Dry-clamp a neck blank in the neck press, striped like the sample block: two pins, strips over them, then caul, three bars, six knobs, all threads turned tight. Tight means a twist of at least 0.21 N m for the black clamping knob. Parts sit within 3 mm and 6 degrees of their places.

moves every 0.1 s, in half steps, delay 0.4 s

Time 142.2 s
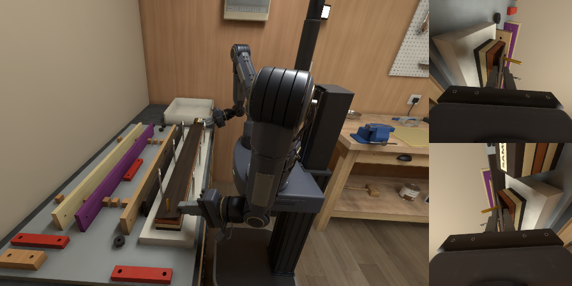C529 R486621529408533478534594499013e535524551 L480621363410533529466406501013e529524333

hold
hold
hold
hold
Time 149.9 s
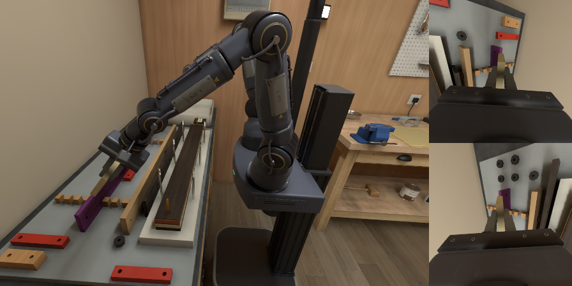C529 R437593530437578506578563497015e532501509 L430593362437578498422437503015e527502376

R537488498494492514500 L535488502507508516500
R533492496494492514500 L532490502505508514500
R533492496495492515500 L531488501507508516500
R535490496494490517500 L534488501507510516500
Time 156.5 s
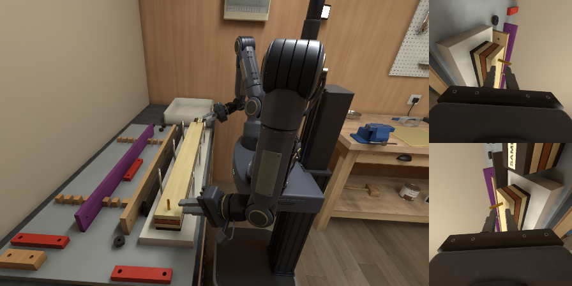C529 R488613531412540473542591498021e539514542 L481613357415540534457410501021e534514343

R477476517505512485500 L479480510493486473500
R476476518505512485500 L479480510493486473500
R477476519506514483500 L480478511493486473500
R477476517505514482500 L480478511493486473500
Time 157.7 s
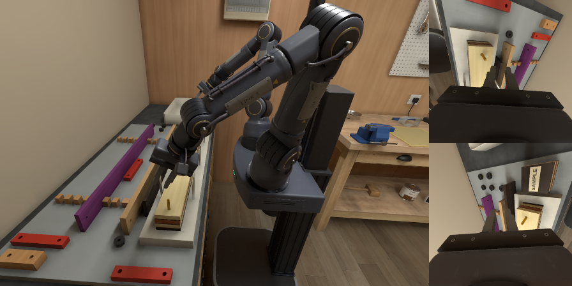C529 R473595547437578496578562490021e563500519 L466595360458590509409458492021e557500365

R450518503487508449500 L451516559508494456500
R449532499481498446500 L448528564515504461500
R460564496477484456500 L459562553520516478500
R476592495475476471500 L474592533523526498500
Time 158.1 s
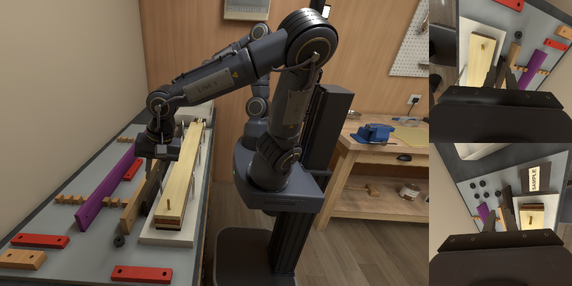C529 R465595548458591501589541481021e555502523 L459596368483598504403484482021e543504358

R493588496478474488500 L491588517524528513500
R503566494482476498500 L500568506519524517500
R504536496490486501500 L503536500513512513500
hold
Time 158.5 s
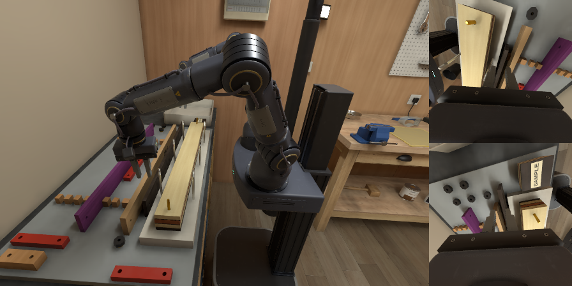C529 R454606548493599485598504483021e529512533 L448606380507599515401508489021e516515353

L501500499
hold
hold
hold
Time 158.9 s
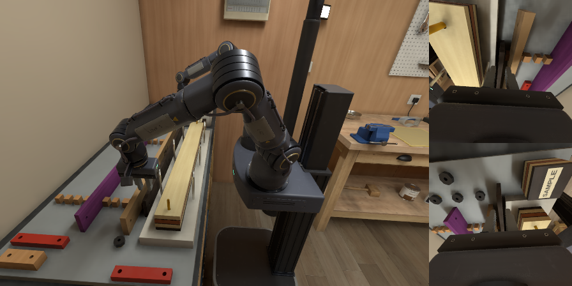C529 R454619547499597474600500497021e519523540 L448619381501596526400500503021e512522347

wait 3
R500498500
hold
hold
R503500500
hold
R503500500 L501500499
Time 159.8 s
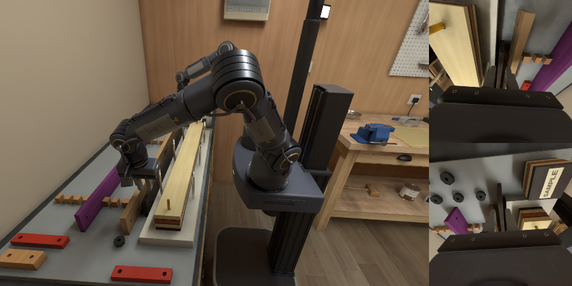C529 R454619547499597474600500497021e518523540 L447619381500596526400500503021e512522347

R503510500 L501510499500502500500
R503522500 L500522500
R503536500 L500536500
R503542500500502500500 L503542500
R503536500e490520513 L503538500
R501528499500500500500 L503528500499502501500
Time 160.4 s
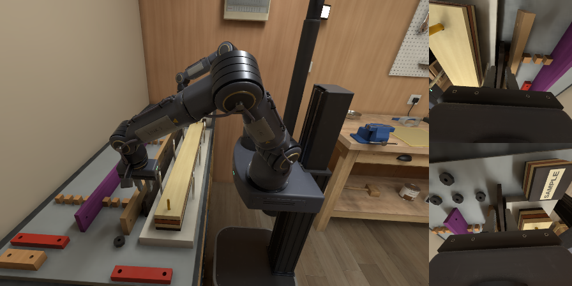C529 R454621548499597474600500497021e518524540 L447621381501596526400500504021e511523347

R501514499 L503514500
L501502499500500500500
hold
R503498500500500500479 L501498499500500500479
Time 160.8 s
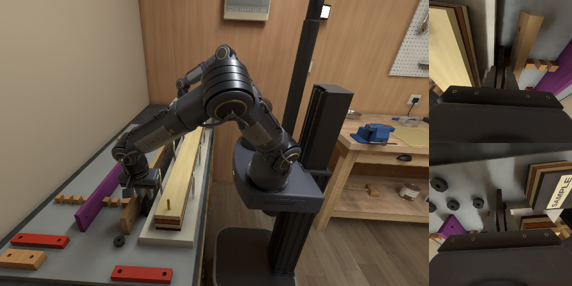C529 R454630548499597474600500496021e515528542 L447630381501597526400500504021e507526346

hold
hold
hold
hold
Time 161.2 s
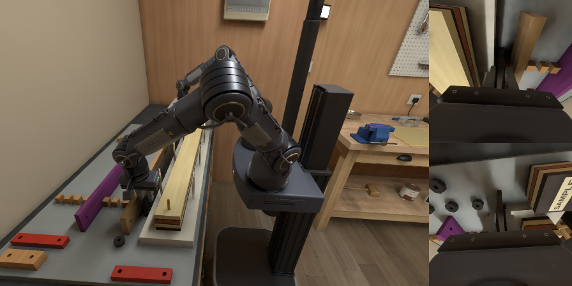C529 R454630548499597474600500496021e515528543 L447630381501597526400500504021e507527346

hold
hold
hold
R501472499 L503472500
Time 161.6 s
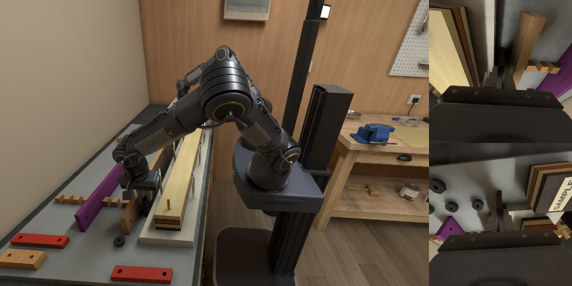C529 R454630548499597474600500496012e515528543 L447630381501597526400500504012e507527347

R501440499 L503440500
R501406499 L503408500
R501384499 L503386500
R501378499 L501378499
R504380499500500503500 L501380499500500503500e542468512
R511390492501500516500 L510390493500500517500e564462508
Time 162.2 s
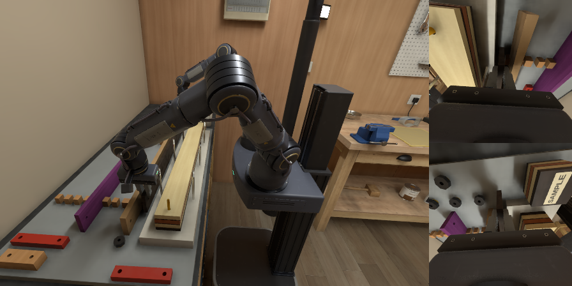C529 R454619548499597474600500496012e519523540 L447619381501597526400500504012e512521348

R520408483502500531500 L520408483501500530500
R529436475502500542500 L530438476502500542500
R532462472502500551500 L532462475502500551500
R532478469500500555500 L532478475503502555500
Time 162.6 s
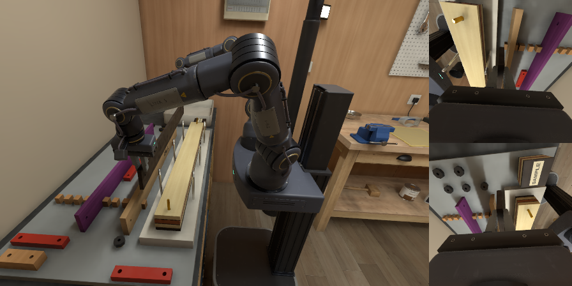C529 R454594547494596474600505496012e529514535 L448593381496596526400495504012e524512351

R530484471500500555500 L533486477502502554500
R527488471501498550500 L530492479501500550500
R525492474501498544500 L527494482501500544500
R525496474501498541500 L524498482501500541500
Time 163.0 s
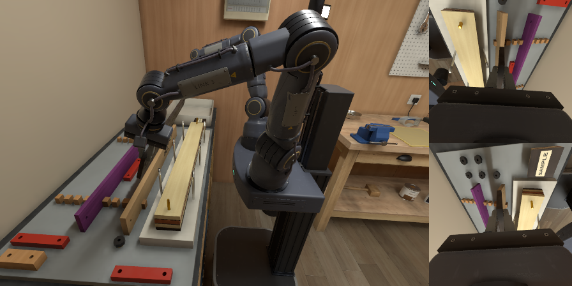C529 R460585542465590475593536496012e545505529 L453584376467590528407464504012e543504356

R526500475501498541500 L526500483501500541500
R526502478501498538500 L527502485501500538500
R526506478501498538500 L527506488501500538500
R527510479501498541500 L527512488502502540500
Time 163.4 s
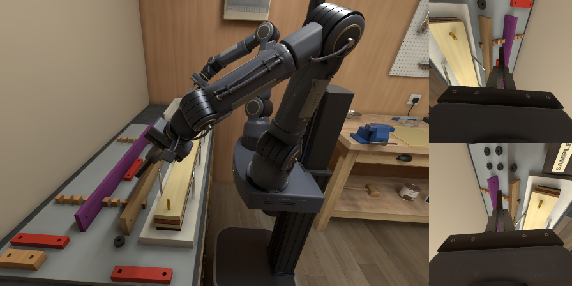C529 R465583537435572477575566497012e561500519 L459582371437572529425433503012e559499368

R530514476501498544500 L530516488503502544500
R536524477499496548500 L536524488503502550500
R540536478500496552500 L540534487502502554500
R537550481501498550500 L538548488503500550500
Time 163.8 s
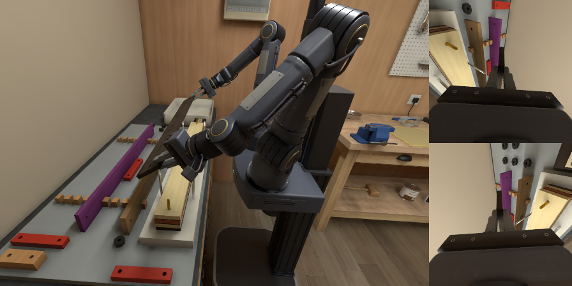C529 R472584533415547478549587498012e566499515 L465584366417547529451413502012e563499370

R531562484501498541500e397604650 L531562489504500541500
R527568488501498533500e428628647 L527568493502500534500e415630354
R516564493501498518500 L516564499502500520500e455614390
R507554496 L508552500e473582434
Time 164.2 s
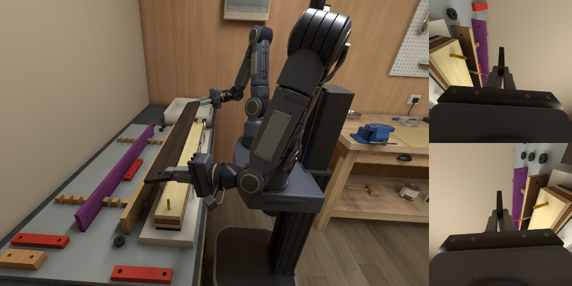C529 R479590530404518478519598499012e555503526 L472590363406519530481402502012e549502359

R503530497 L503530503e484544471
hold
hold
hold
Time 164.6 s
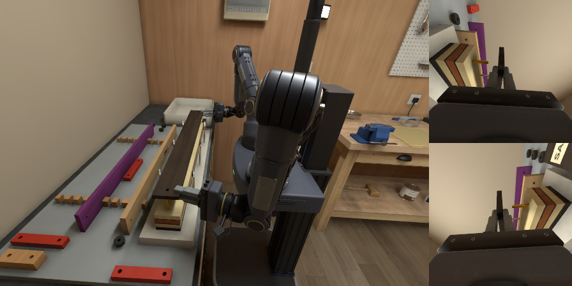C529 R483605528402500478500600500012e538525553 L477605361404501530499400501012e531525331

hold
hold
hold
R500500500 L501498504
R499502501 L500502506
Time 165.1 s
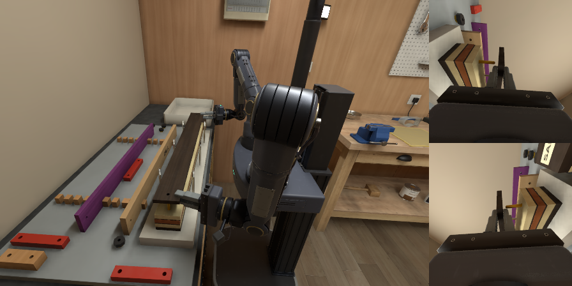C529 R483607528402501478501600500012e536530557 L477607361404501530499400501012e530530328

R499504501 L500504506
R500506500 L501506504
R501506499 L503506503
R501506499 L503506503
R501508499 L503506503
R501510499 L500508503
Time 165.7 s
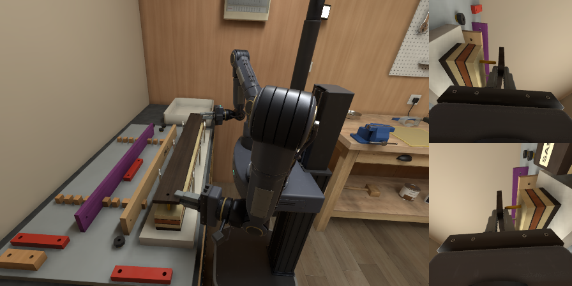C529 R483608528402501478501600500012e536531557 L476608361404501529499400501012e529531327

hold
R501510499
hold
hold
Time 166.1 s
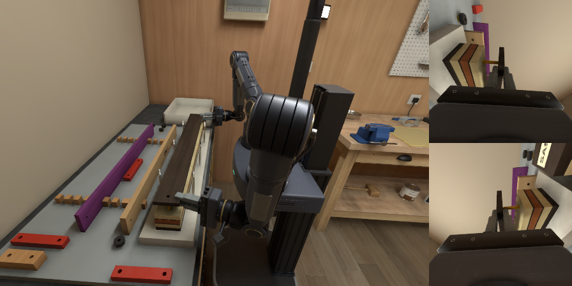C529 R483609528402499478499600500012e535533558 L477610361404500529500400500012e528534326

R501500499499500496500
R501494499
R501492499
L503496503
hold
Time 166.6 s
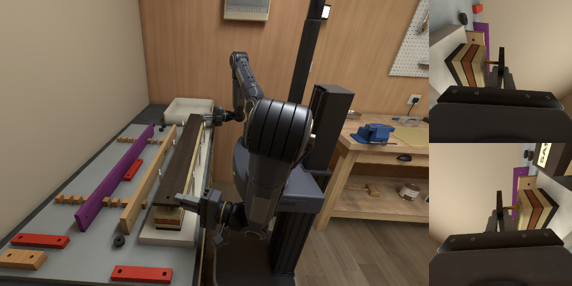C529 R483609528402499478498600501012e535533558 L476610361404499529501400500012e527535325

hold
hold
hold
L503498503
